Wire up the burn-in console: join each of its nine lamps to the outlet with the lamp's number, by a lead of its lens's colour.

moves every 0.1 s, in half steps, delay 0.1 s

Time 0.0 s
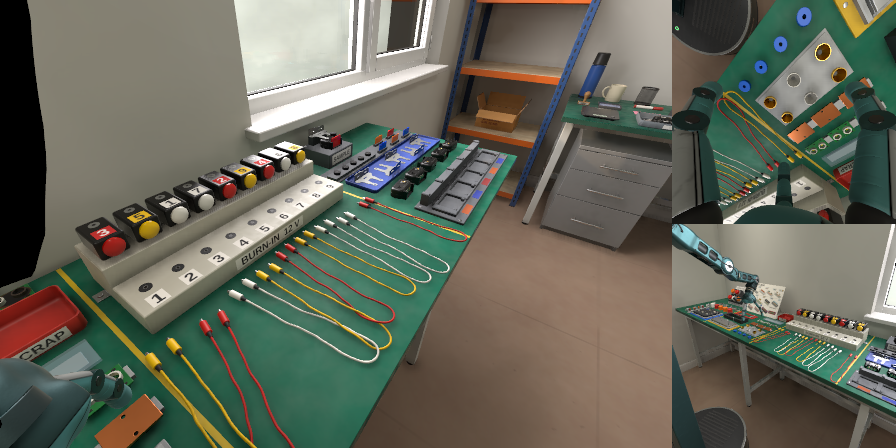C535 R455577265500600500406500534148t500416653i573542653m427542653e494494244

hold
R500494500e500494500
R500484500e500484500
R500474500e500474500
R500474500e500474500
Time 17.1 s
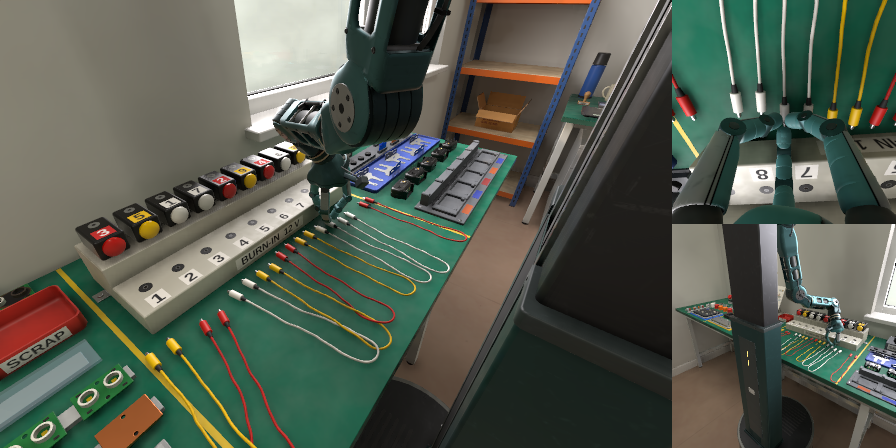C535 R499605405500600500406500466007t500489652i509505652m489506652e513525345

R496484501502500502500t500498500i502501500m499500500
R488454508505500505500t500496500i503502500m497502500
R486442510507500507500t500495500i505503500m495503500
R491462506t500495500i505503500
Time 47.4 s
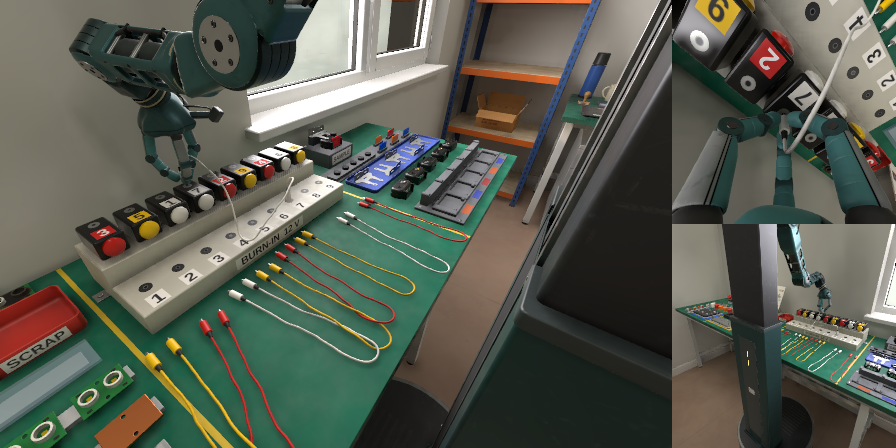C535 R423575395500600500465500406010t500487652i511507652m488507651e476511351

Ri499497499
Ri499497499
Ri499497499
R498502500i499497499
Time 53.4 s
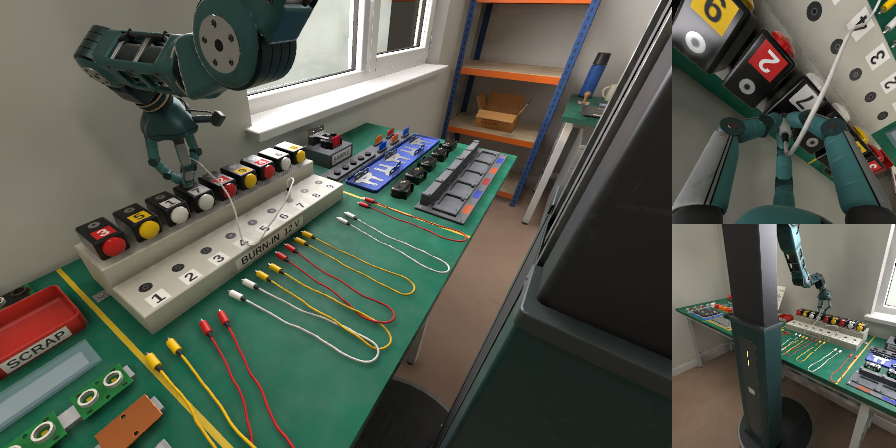C535 R424577396500600500465500406005t500490650i510506651m491505649e476511351

R500514500i467480471
R500518500i467480471
hold
hold
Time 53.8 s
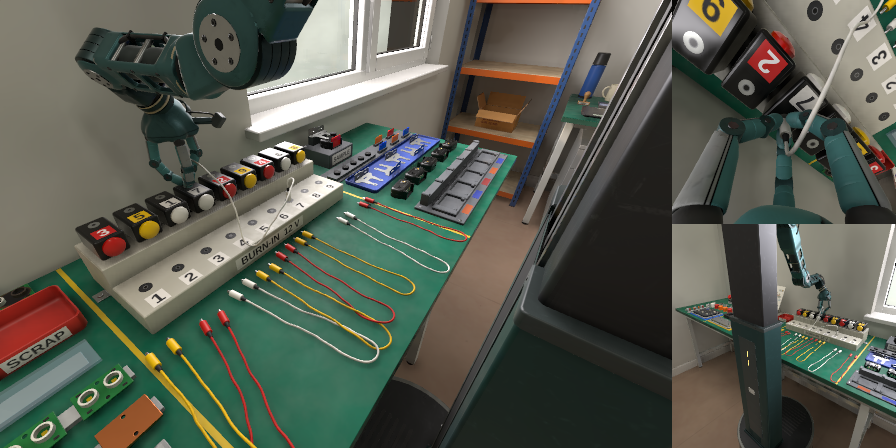C535 R424578396500600500465500406005t500490650i510506651m491505649e476510351

R500510500
R500504500t500518490i475485482m522487484
Rt500506497i491494495m508495495
R500504500t500499500i500500501m500500501
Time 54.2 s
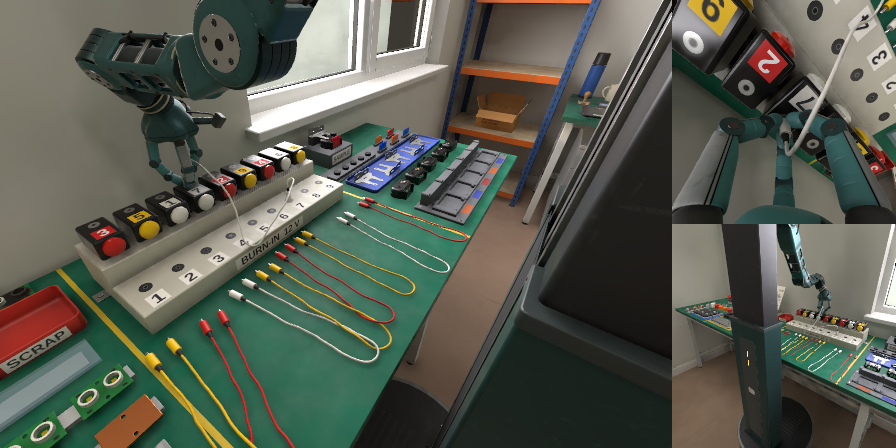C535 R424577396500600500465500406006t500489650i511506651m491505649e476511351

Ri501500500m499500500
Rt500499499i501501499m499501499
Rt500499499i501501499m499501499
hold
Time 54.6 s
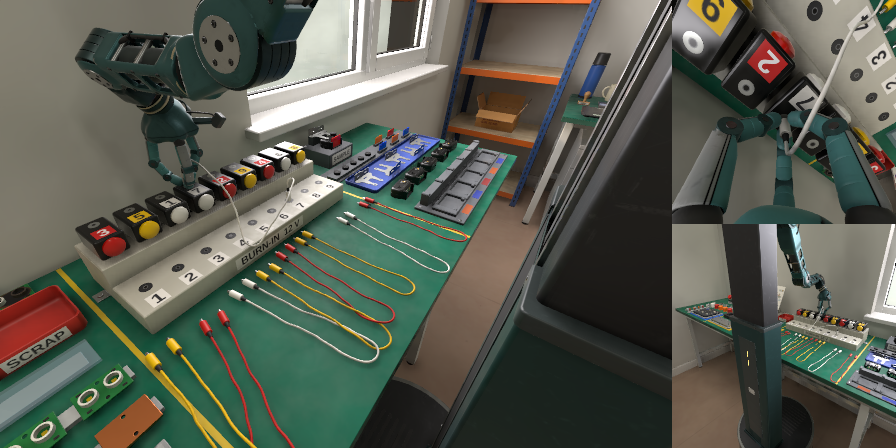C535 R424578396500600500465500406010t500487650i513507651m489507649e476511351

Rt500499500
R500500500
R498490500
R498482500
R498484500
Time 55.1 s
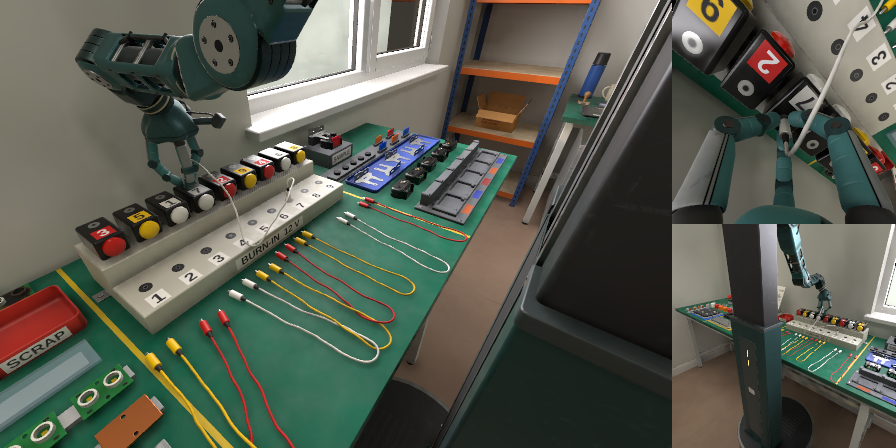C535 R424577396500600500465500406012t500486650i513508651m488507649e476511351

Rm501499500
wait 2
Rt500500502i498499501m498501503
hold
Rt500501502i497498501m500500503
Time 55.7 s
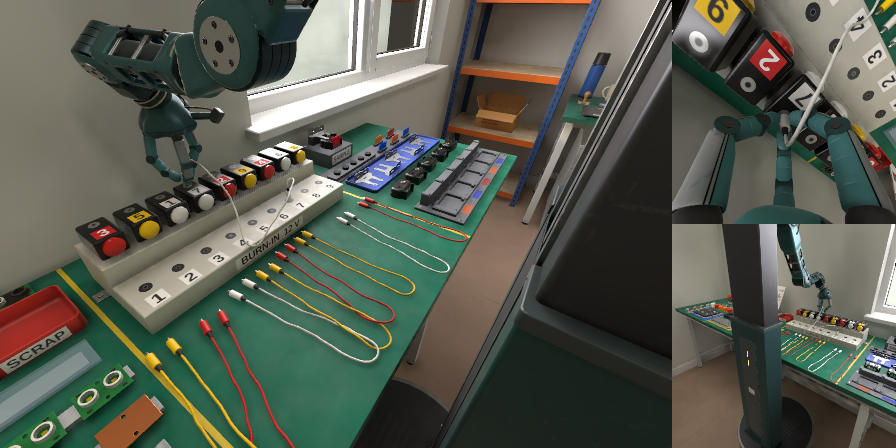C535 R424575395500600500465500406012t500486651i513508652m488507650e477511351

Rt500503501i501500500m503499501
R500500500t500501500i499499499m502499500
Rt500509495i486492492m512493493
Rt500513492i480488487m516491488
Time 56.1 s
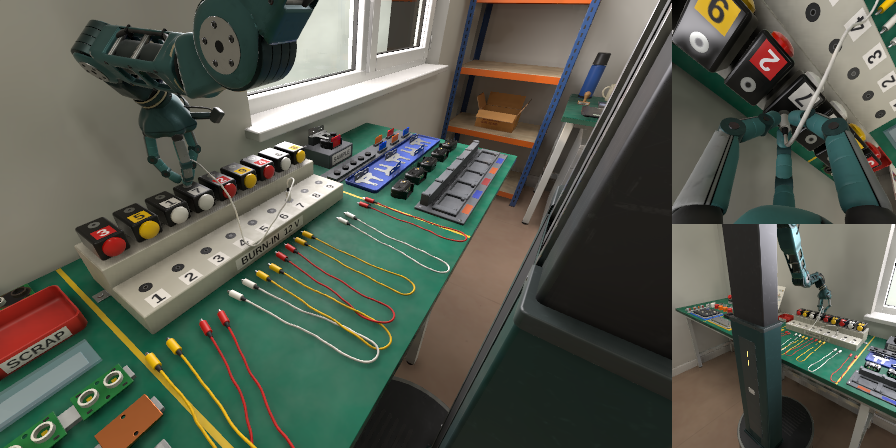C535 R424575395500600500465500406011t500487653i513508653m489507653e477511351

Rm516491489
Rt500514492i479488486m518490488
Rt500518489i474485481m522487483
Rt500519488i473484480m523487482
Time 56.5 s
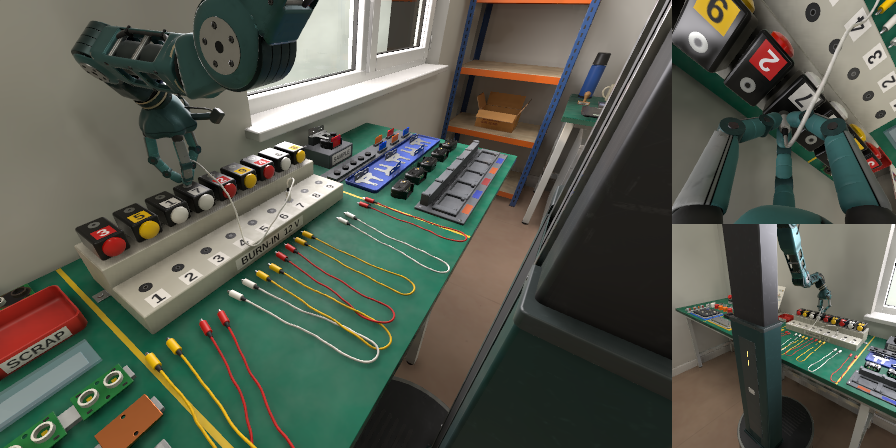C535 R424576395500600500465500406006t500489651i511506652m491505651e477511351

R500500500
R500504500i473484479m523487482
R500506500t500520488i472484479m524486482
R500514500t500522487i470483476m526485479
R500524500t500525483i466481470m530483474
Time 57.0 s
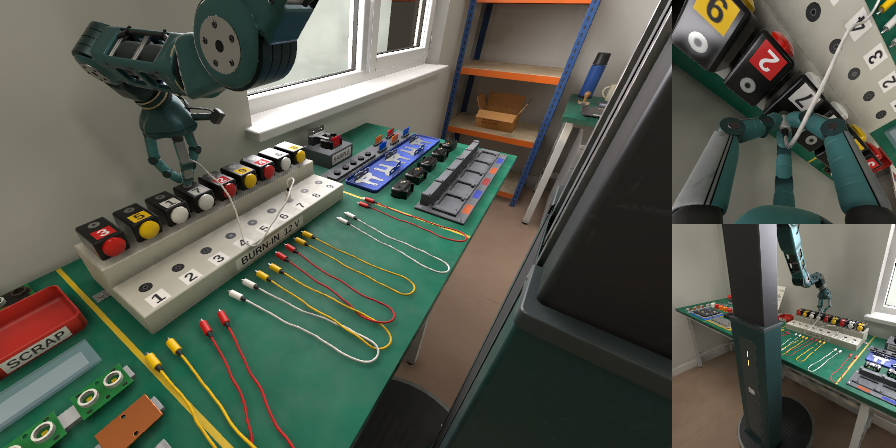C535 R424576395500600500465500406005t500489651i511506651m491505650e476511351

R502528498t500527481i463479466m533482470
R502526498t500529479i462478464m534481468
Rt500529478i462478463m535480466
hold
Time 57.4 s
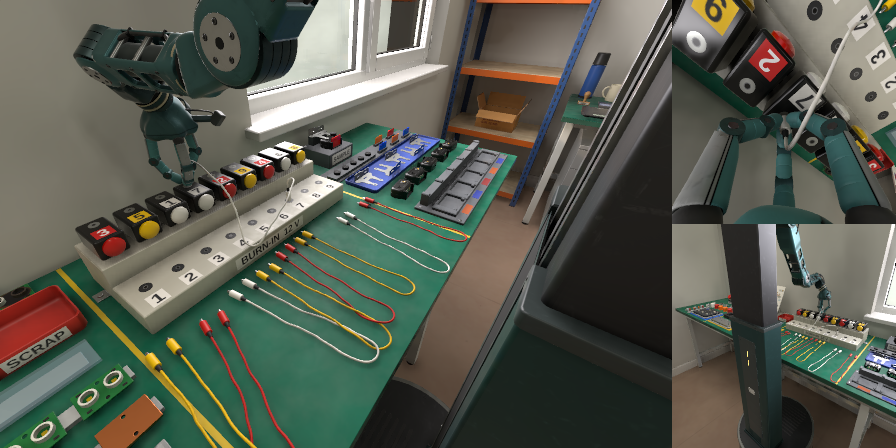C535 R424576396500600500465500406005t500490650i510506651m491505650e476510351

hold
R502528498t500526482i464479468m532482471
R502530498t500524485i467481472m529483475
R500526500t500523486i468482474m528484477
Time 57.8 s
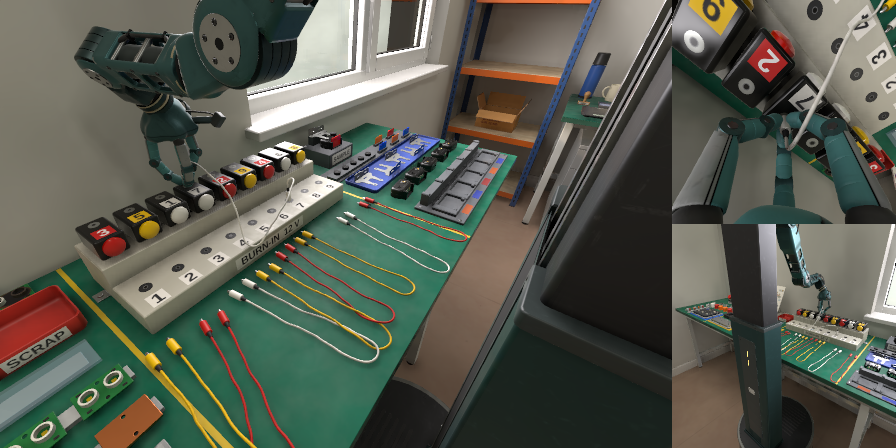C535 R424577396500600500465500406005t500490650i510506651m491505650e476510351

Rt500521487i470482476m526485479
Ri471483477m525485480
Rt500520487i471483478
R502522498t500518489i474485481m523487483
R502512498t500516491i476486484m520489486
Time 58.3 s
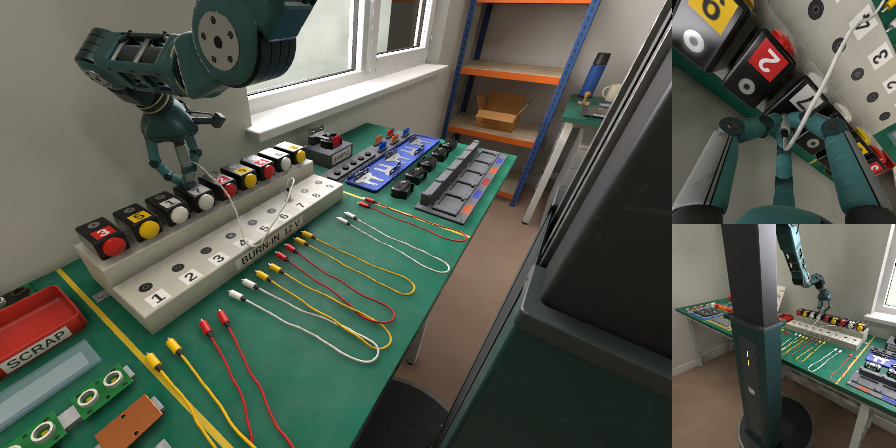C535 R424577396500600500465500406005t500489650i511506651m491505650e476510351

R502502498t500512494i482490490m515492491
R502500498t500504498i494496497m506497497
Rt500500499i500500499m500500499
Rt500499499i500500499m500500499
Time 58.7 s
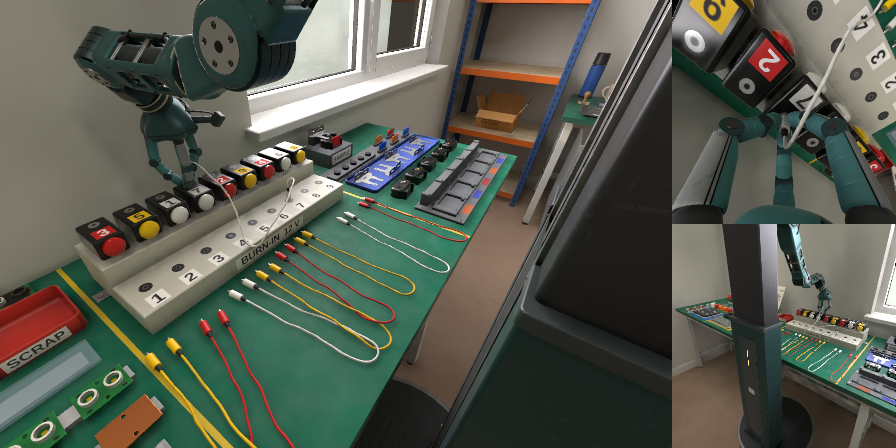C535 R424577396500600500465500406008t500487651i512507652m490506651e477511351

Rt500499499i501500499m499500499
Rt500499500i501501500m499501500
Rt500499500
hold
Rm500500499
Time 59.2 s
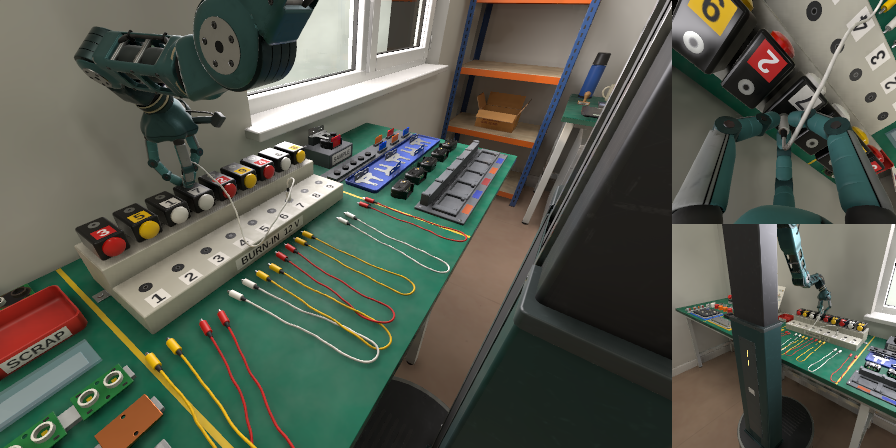C535 R424577395500600500465500406012t500486650i513507651m488507650e477511351

R502492500
R502486500
R502488500
Rt500501500
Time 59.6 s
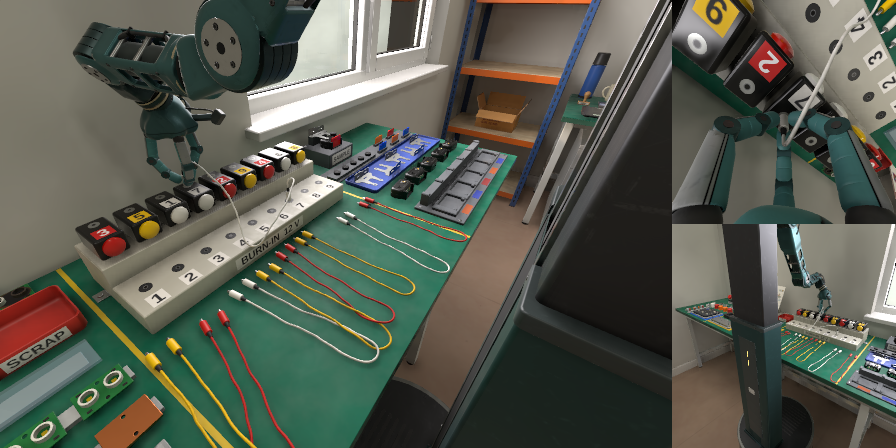C535 R424575395500600500465500406013t500485650i513507651m487507650e477511351

Rm501499500
hold
Rt500498502i500500501m496502502
Rt500501502i498499501
Rm496502502
Rt500504500i497498500
Rt500512494i485491491m516491492
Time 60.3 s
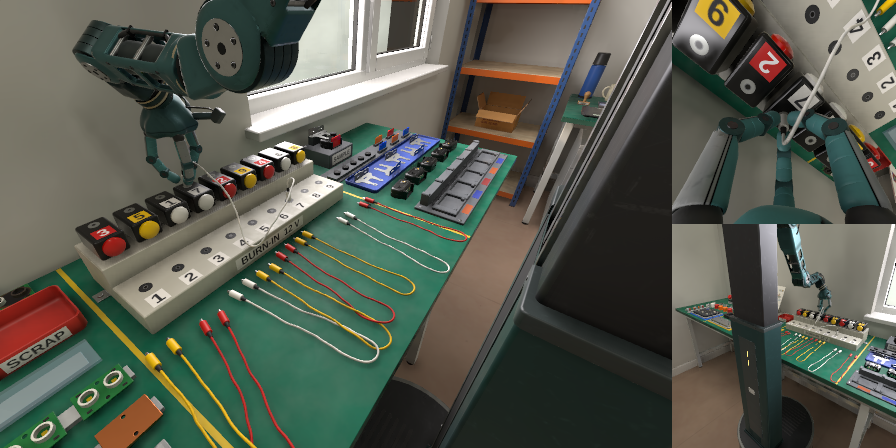C535 R424575395500600500465500406013t500487653i511506652m483510652e477511351

Rt500524484i471483476m531482477
Rt500526482i469482473m531482475
Rt500521486i474485479m525485481
Ri474485479m526485481
R496498499
R496496499
R494496499t500523485i472484476m528484478
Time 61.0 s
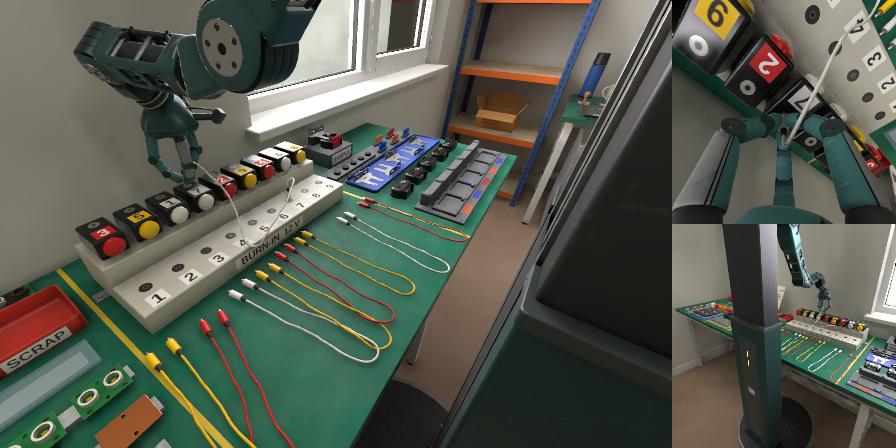C535 R424576395501600500465500406006t500490651i508505650m488507650e477511351

R494498501t500526482i469482472m531482474
Rt500528479i466480467m534480469
R494502499t500530478i465479465m535480467
R494506499
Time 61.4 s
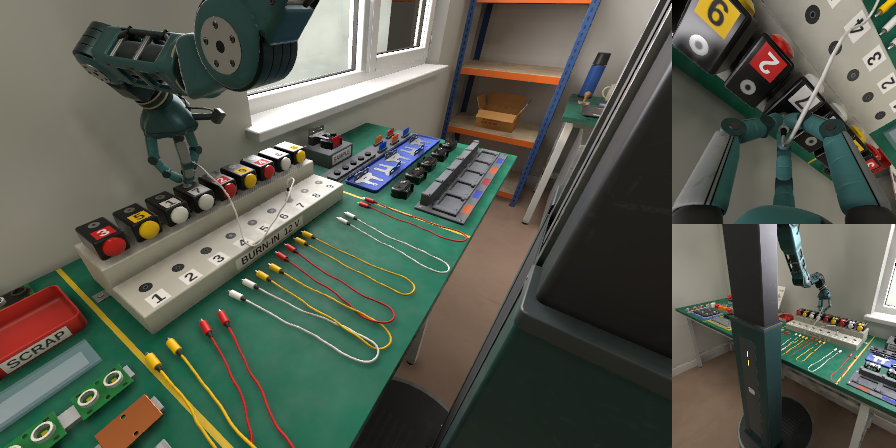C535 R424576396501600500465500406005t500490650i508505650m489507650e477511351

R496510499t500529478
R496516499
R494522499
R494522499
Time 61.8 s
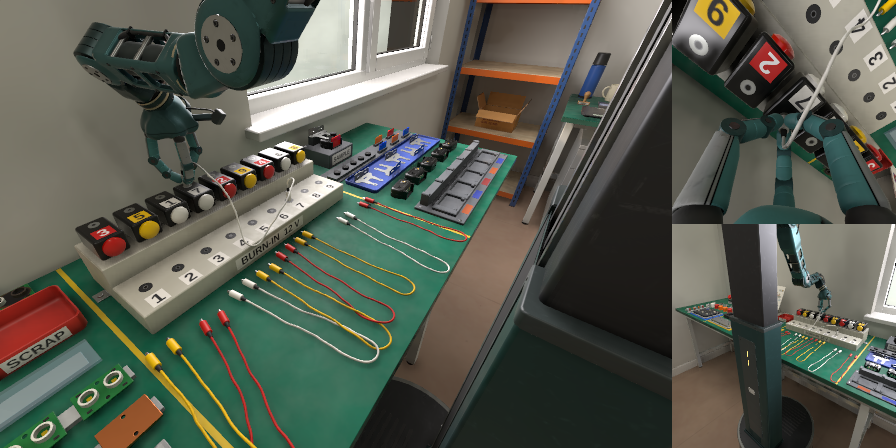C535 R424576396500600500465500406005t500491650i508505650m489507650e476510351

hold
hold
R494524499t500526481i468481470m533481472
R494526499t500524484i470483474m530483476
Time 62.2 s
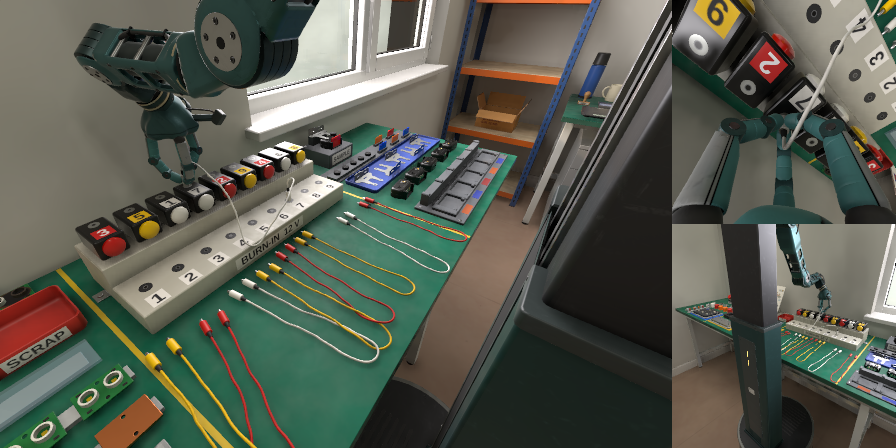C535 R424576396500600500465500406005t500491650i508505650m489507649e476510351

Rt500522485i472484476m528484478
Rt500521486i473484478m527484479
Rt500520488i474485480m526485481
hold
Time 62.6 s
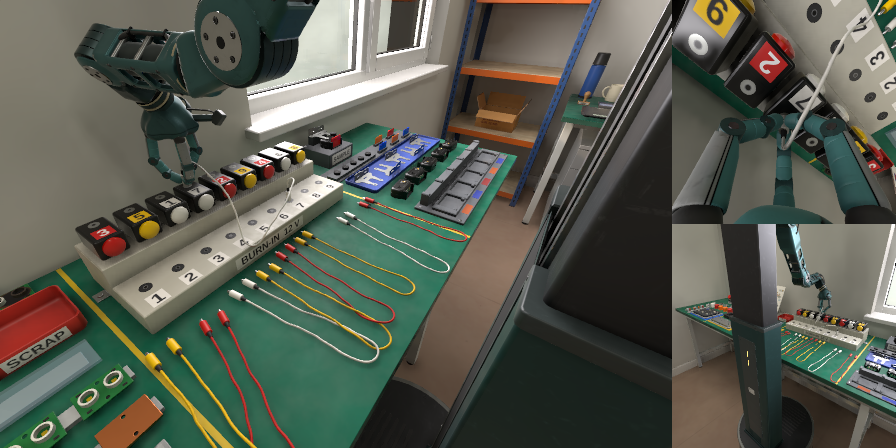C535 R424576396500600500465500406005t500490650i509505649m489506649e476510351

R496522499t500519488i475486481m524486482
R496510499i475486482m524486483
R496500499t500519489i476486482
R496498499
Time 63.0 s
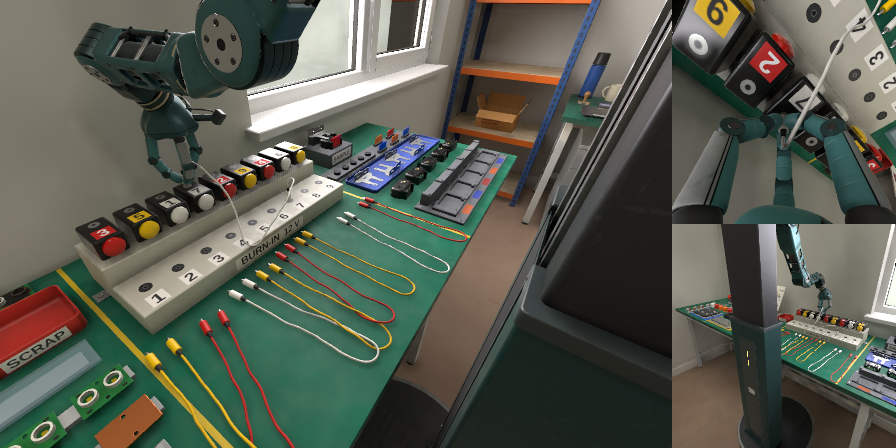C535 R424576396500600500465500406006t500490650i509505650m489507650e477511351

R496498499
hold
hold
Rt500517490i479488485m521488486
